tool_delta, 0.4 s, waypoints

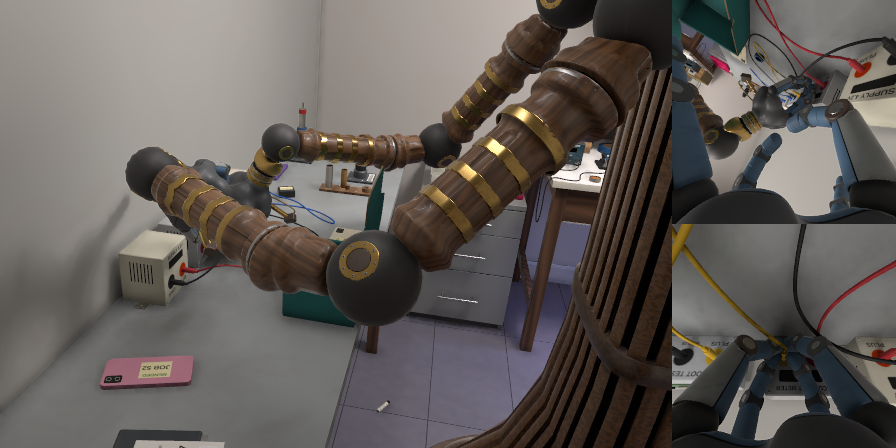R -235 619 1248, -49 87 10, -74 -35 -58, 6, tips 0 -12 178, 12 -2 179, 2 13 176, -13 -4 178. L -211 471 1084, 18 53 83, -34 82 -46, 17, tips 0 19 163, 146 0 157, 0 -18 163, -146 0 158. Base. Camera 1465, 2 42 91, 100 -5 0

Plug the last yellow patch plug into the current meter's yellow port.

R497502502499499500494t500530479i457502464m497463470r541504465 L499501501500500500501t500500500m500499500r501500501 B500500500
